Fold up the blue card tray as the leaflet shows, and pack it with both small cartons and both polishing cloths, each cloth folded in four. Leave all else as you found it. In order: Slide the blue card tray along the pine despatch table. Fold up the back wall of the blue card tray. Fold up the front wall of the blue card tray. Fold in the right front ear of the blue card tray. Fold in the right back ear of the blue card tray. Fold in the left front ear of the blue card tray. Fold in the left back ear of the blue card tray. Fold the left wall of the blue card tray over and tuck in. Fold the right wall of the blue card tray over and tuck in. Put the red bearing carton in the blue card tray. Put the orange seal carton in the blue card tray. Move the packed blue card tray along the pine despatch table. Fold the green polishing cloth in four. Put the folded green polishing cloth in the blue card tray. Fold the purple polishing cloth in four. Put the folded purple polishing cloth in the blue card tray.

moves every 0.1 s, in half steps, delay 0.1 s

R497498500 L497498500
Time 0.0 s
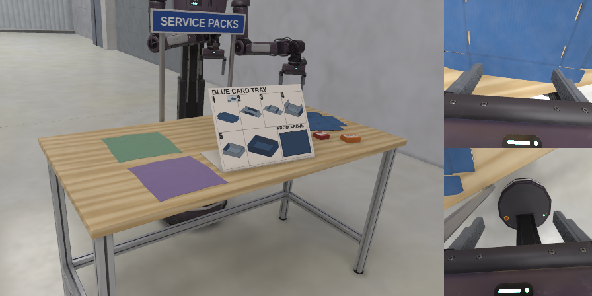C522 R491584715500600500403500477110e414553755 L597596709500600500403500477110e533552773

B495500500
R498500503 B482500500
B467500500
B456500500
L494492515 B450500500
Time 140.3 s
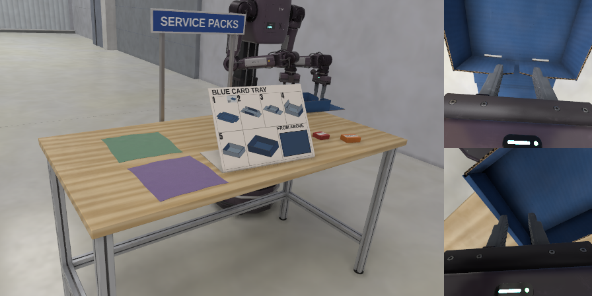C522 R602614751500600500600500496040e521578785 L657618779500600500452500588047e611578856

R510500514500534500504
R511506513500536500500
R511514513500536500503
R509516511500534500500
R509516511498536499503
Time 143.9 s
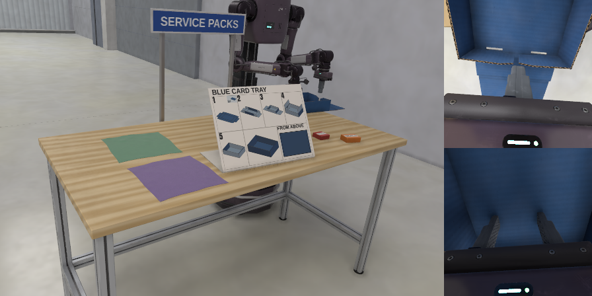C522 R611634760500600500548500412059e528578785 L658613781500600500452500588000e612578855

hold
hold
L505502496
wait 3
L506500502
L526506509
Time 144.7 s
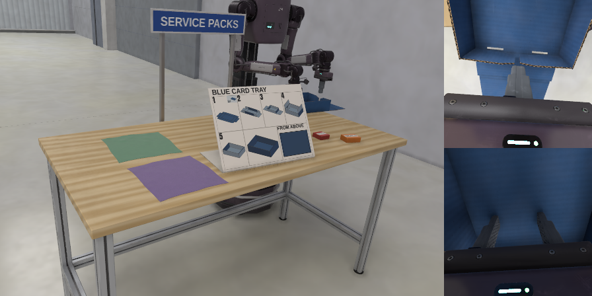C522 R611634760500600500548500412059e528578785 L659613780500600500452500588000e612578855

L559512520502502501500e517502493
L589518537e527502493
L609520550e529500491
L610518559e530500489
L598516560e527500493
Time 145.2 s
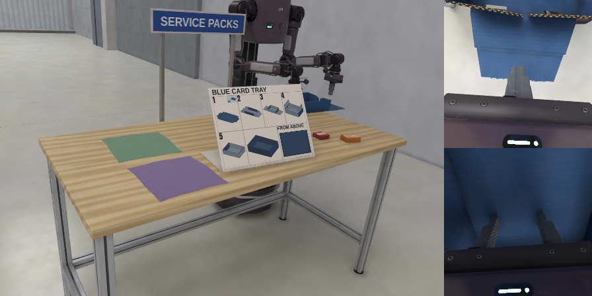C522 R611634760500600500548500412059e528578785 L683617792499600500453499588000e618578851

L571510548e520500497
L537504527500498497500e512500501
L513502509e505500503
hold
hold
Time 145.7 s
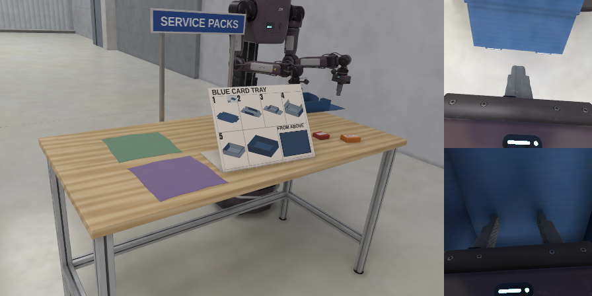C522 R611634760500600500548500412059e528578785 L693619799500600500452500588000e621578851

hold
hold
L500516500
L500534500
L498546499
L500552497
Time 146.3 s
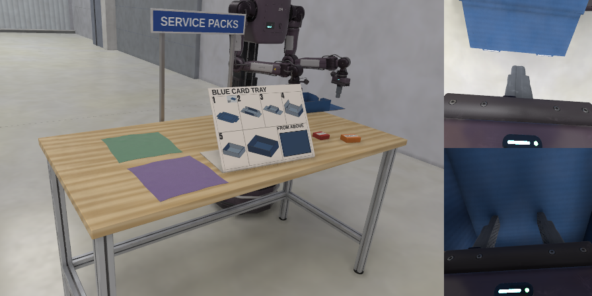C522 R611634760500600500548500412059e528578785 L693624799500600500452500588000e621578851

L500554497
L500552497
L498546499
L500538500
L500522500
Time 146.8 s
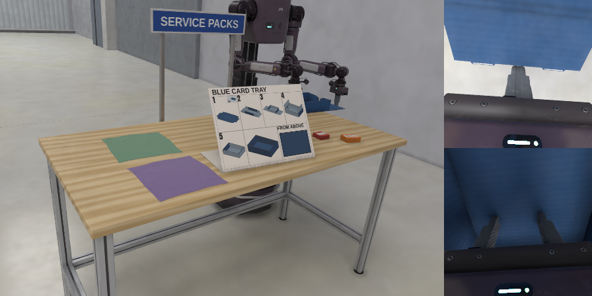C522 R611634760500600500548500412059e528578785 L693638798500600500452500588000e619578851

hold
hold
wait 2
L495500497
L492500494
hold
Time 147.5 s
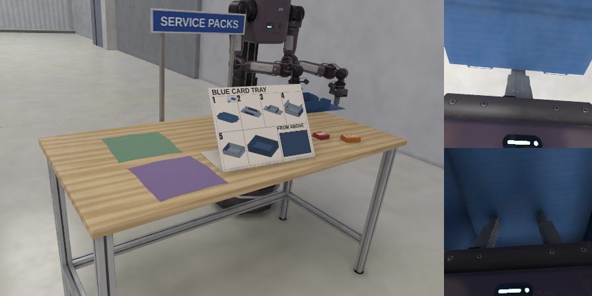C522 R611634760500600500548500412059e528578785 L692639798500600500452500588000e619578851

L500500497
L500498497
L498494499
L498490499
L497486498
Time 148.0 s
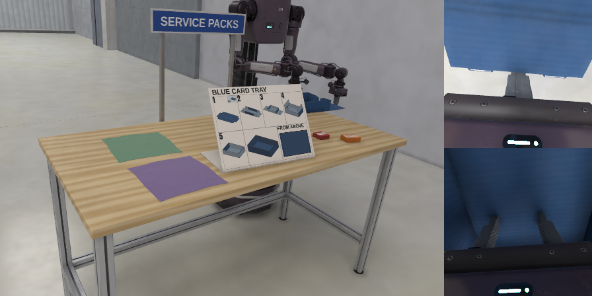C522 R611634760500600500548500412059e528578785 L692638798501600500452500588000e619578851

L497484498
L495480497
L493476495
L493476495
L492474494
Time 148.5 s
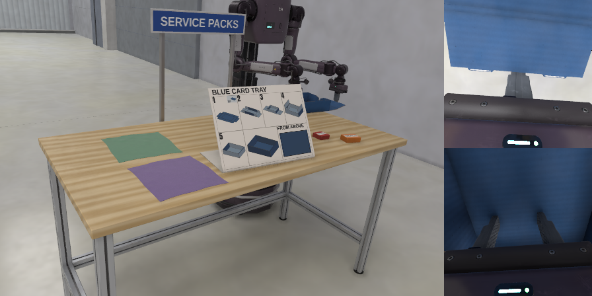C522 R611634760500600500548500412059e528578785 L691632797501600500452500588000e619578852

L489472492
L486468492
L484468491
L481468489
L481470489
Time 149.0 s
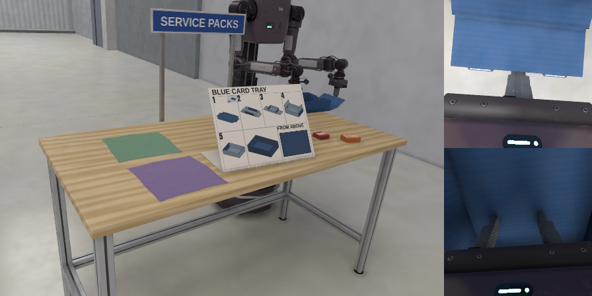C522 R611634760500600500548500412059e528578785 L688624796501600500452500588000e618578852

L489482492
hold
hold
hold
L489490492
L479476488e503500507
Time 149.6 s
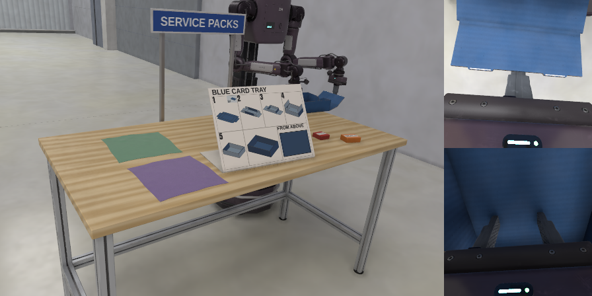C522 R611634760500600500548500412059e528578785 L686621795501600500452500588000e618578853

L476474485e504500508
L474476484
L474476484
L473478483
L465480480
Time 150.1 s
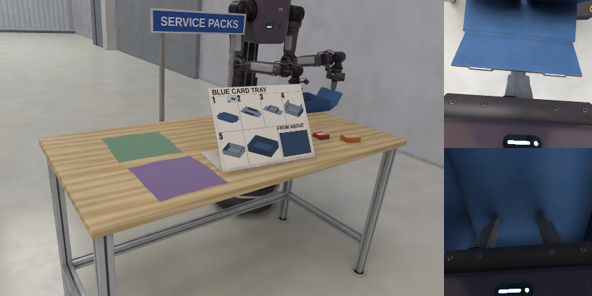C522 R611634760500600500548500412059e528578785 L681613792501600500452500588000e619578855

L460482477
L460486477
L460488477
L459492475
L460498477
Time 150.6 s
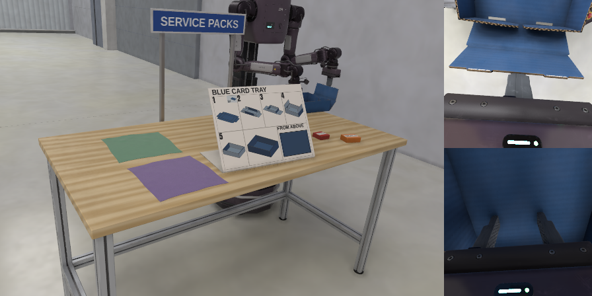C522 R611634760500600500548500412059e528578785 L671608786501600500452500588000e619578856

L463504479
L463512479
L466516478
L471520482
L480508486
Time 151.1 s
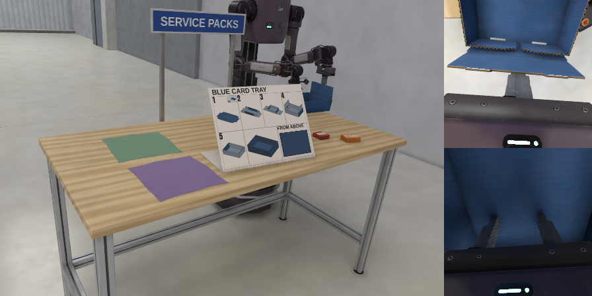C522 R612634760500600500548500412059e528578785 L661607781501600500452500588000e620578857

L484502491
hold
hold
L498500496
hold
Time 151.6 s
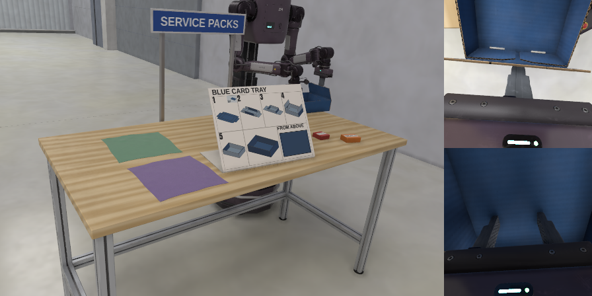C522 R612634760500600500548500412059e528578785 L658608779501600500452500588000e619578857

L500502497499504502500
L500506497499516502500
L497508498502528501500
L495506497502532501500
L498504496500534500500
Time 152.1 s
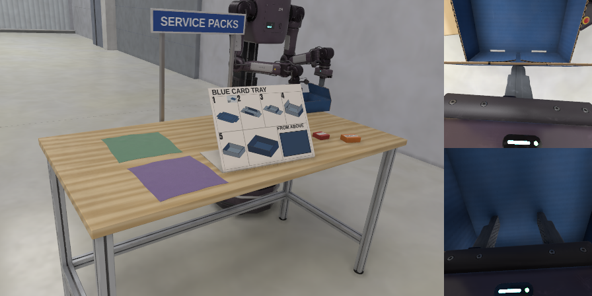C522 R612634760500600500548500412059e528578785 L657609779500600500462500593000e618578856

L497504498500534500500
L495504497499534502500e494500498
L494506498500536503500
L494504498502536501500
L491504499502534501500
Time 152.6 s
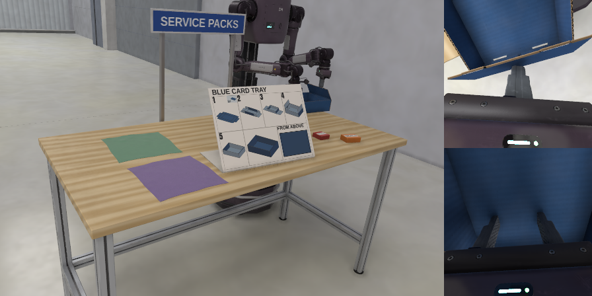C522 R612634760500600500548500412059e528578785 L657609778500600500493500600000e617578855

L491504499500534500500
L491504499500536500500
L492504497500536503500
L492506497500536503500
L494506498502536501500
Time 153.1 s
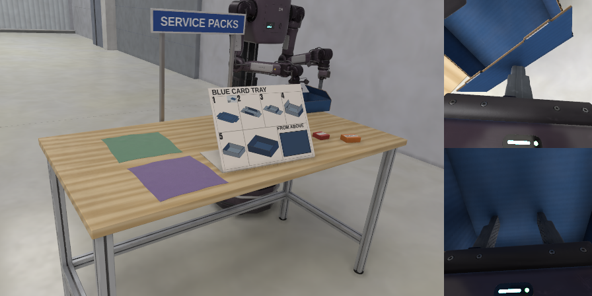C522 R612634760500600500548500412059e528578785 L656610777501600499526500597000e614578854

L493506500502534501500
L493508500502534501500
L493508500502534501500
L494508498502534501500
L494508498502536501500
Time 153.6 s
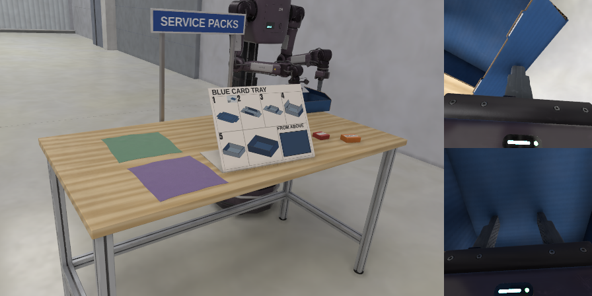C522 R612634760500600500548500412059e528578785 L655611777501600500555500583000e612578853

L493508500502536501500
L494510501500534503500
L497510500500534503500
L497510500502534501500
L497510500500532500500
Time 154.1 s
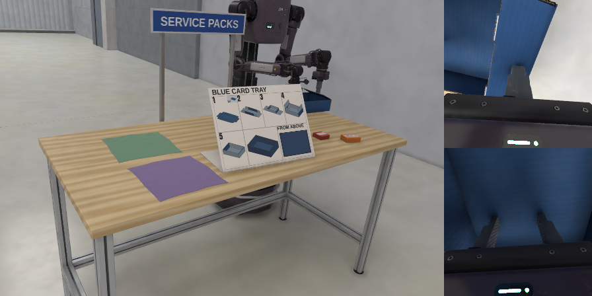C522 R612634760500600500548500412059e528578785 L653612776500600499579500561000e609578851

L499510502500520500500
L500506503502508501500
hold
hold
L501504506503500500540
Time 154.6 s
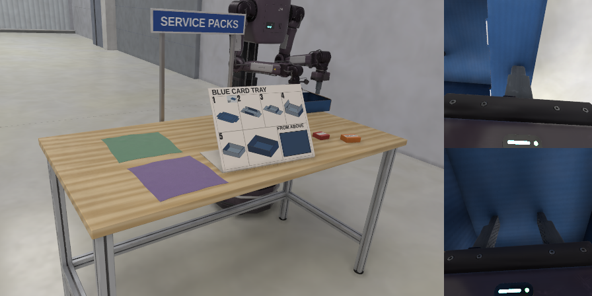C522 R612634760500600500548500412059e528578785 L653613776500600499588501548000e608578850

L501504506503500500540
L501504506500500500540
L502504504500500500540
L503502502502500501539
L503502502
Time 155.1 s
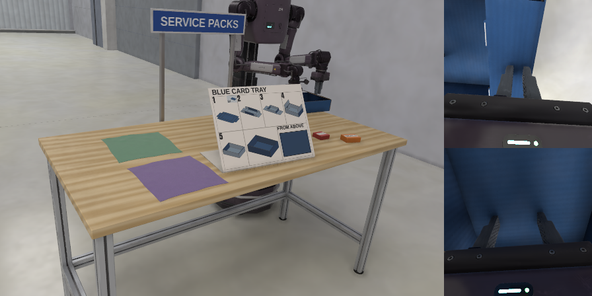C522 R612634760500600500548500412059e528578785 L653614777500600500588500548029e608578851

L506502502
L508502503
L508502503
L508504503
L508508503
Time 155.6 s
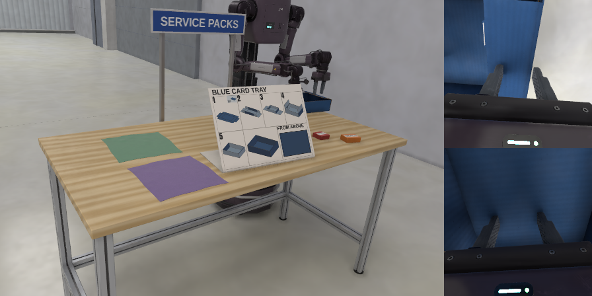C522 R612634760500600500548500412059e528578785 L654614777499600500588501548046e608578850

L504514501
L504518501
L504518501
L503518500
L501520498
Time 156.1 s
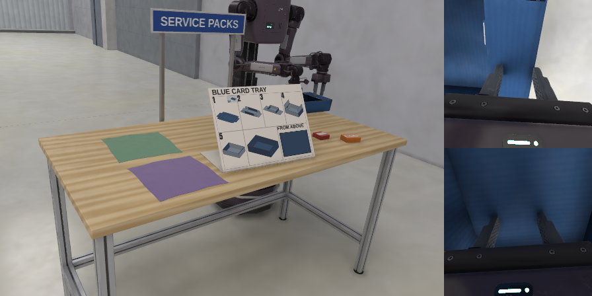C522 R612634760500600500548500412059e528578785 L655617778500600500588500548046e608578851

L501526498
L500532500
L498538499e494500501
L497542498e491500499
L497544498e492500501
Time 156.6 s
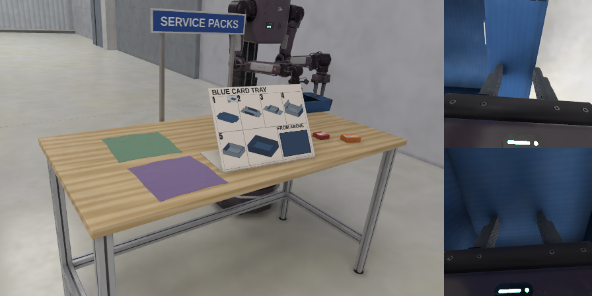C522 R612634760500600500548500412059e528578786 L655617778502600500588498548047e610578852

Le490500503
hold
hold
L497530498
L497518498
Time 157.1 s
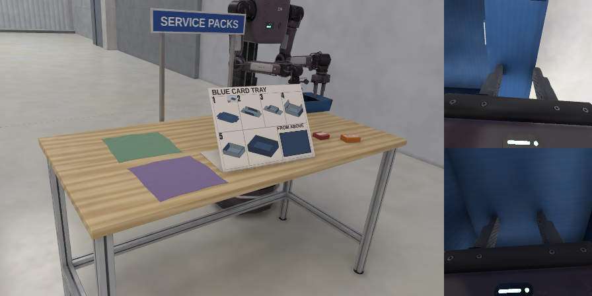C522 R612634760500600500548500412059e528578786 L655617778503600501588497548047e610578851

L497504498
L497494498497500505516
L498494499498500503500
hold
L501500498
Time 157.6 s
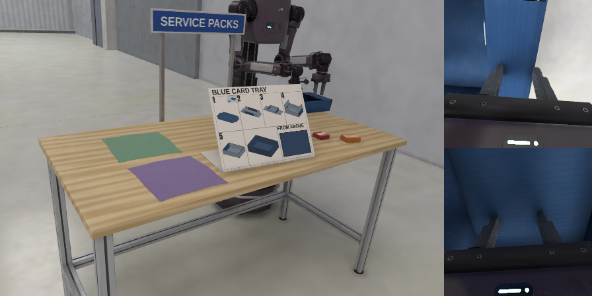C522 R612634760500600500548500412059e528578785 L655616778500600500588500548049e608578850

hold
hold
hold
L503502500
L504502501
L504502501
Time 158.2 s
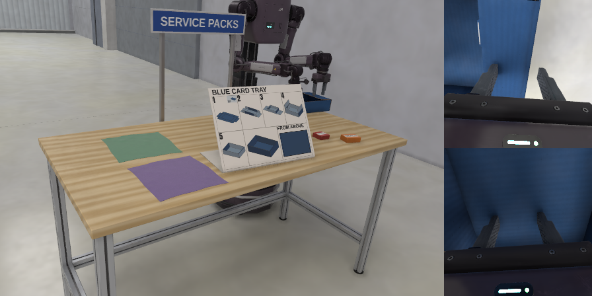C522 R612634760500600500548500412059e528578785 L655616778500600500588500548063e607577850

hold
L500508500
L500514500
L502516501
L503514500
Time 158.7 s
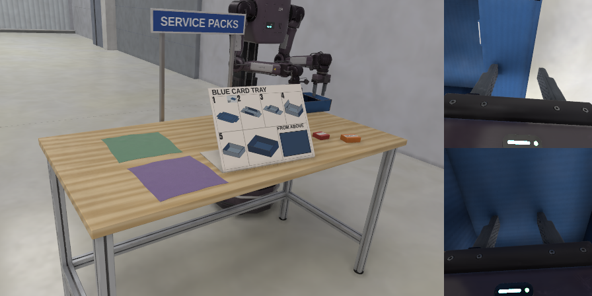C522 R612634760500600500548500412059e528578785 L655617778500600500588500548063e607577850

L501510498
hold
hold
hold
L500506500500500500494
L498512499500500500489
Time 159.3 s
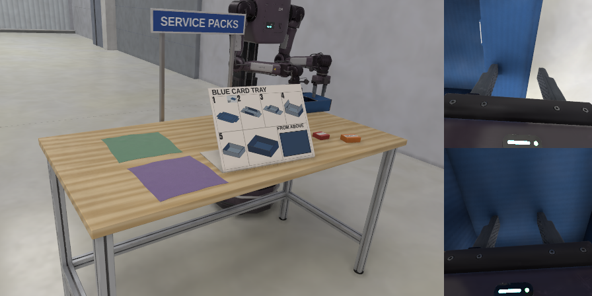C522 R612634760500600500548500412059e528578785 L655619778500600500588500548063e608577851

L498514499
L498514499500500500483
L502514501
L502514501
L500518500
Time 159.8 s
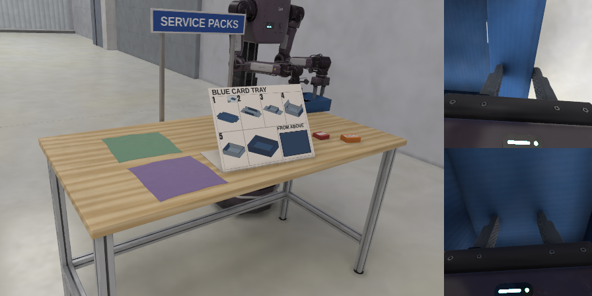C522 R612634760500600500548500412059e528578785 L655621777500600499588501548046e608577852

L500518500
L500518500
L500518500
L500518500
L502518501
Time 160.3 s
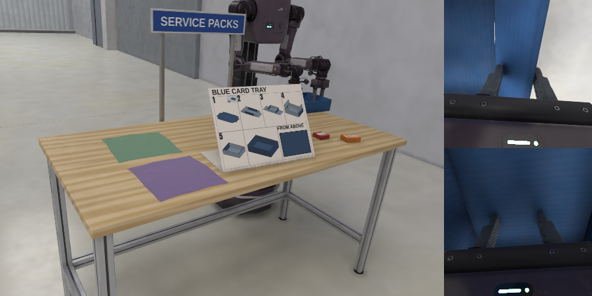C522 R612634760500600500548500412059e528578785 L655625777500600499588501548046e609578853

L502518501
L503516500
L503514500
L502514501
L502510501
